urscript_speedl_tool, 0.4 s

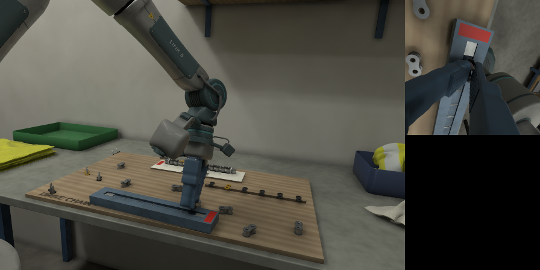R -18 283 565, -11 94 -33, -33 -35 -88, 5. Base. Camera 345, 1 22 98, 100 -5 0

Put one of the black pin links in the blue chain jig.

speedl(in_tool([-0.001, -0.008, 0.024, -0.02, -0.02, -0.01]), a=5)
rq_move(254)
set_base([0.000, 0.000, 0.000])
